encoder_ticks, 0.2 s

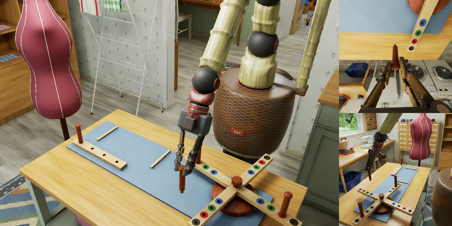R joints 2 12 38 92 7 12 -8, 685 -5 227, 45 0 -89, 0 100 0, 23. Torso joints 387. Camera 1309 325 875, -72 -44 -54, -52 85 0
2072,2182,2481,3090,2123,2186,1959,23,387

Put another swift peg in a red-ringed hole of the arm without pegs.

2020,2191,2477,3075,2142,2194,1945,14,387
